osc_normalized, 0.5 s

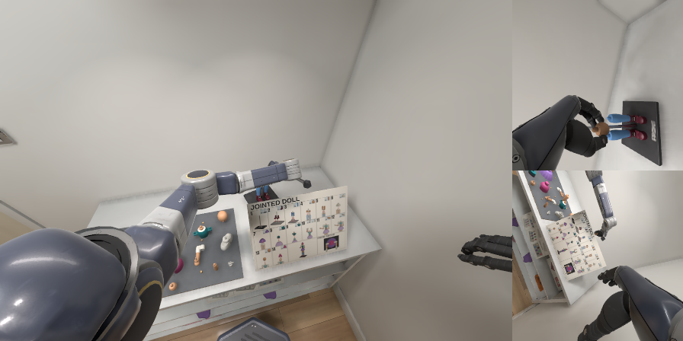R 358 -364 433, 30 -17 -94, 51 86 0, 96, tips 15 -12 123, 21 106 124, 4 106 125, -13 107 122, -28 104 102. L 665 171 203, -4 48 -88, -100 -9 0, 18, tips 16 -30 125, 24 -66 126, 6 -62 125, -10 -43 56, -22 -42 51. Base. Camera 111 28 788, 69 27 -68, 36 -93 0

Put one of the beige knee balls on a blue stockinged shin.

[-0.001, 0.002, 0.001, 0.000, 0.000, 0.000, -1.00, 0.000, 0.000, 0.000, 0.000, 0.000, 0.000, 0.000, 0.000, 0.000, 0.000, 0.000, 0.000, 0.000, 0.000, 0.000, 0.242, 0.196, -0.188, -0.016, -0.004, -0.017, 0.92, 0.000, 0.000, 0.000, 0.000, 0.000, 0.000, 0.000, 0.000, 0.000, 0.000, 0.000, 0.000, 0.000, 0.000, 0.000, 0.000, 0.000, 0.000]
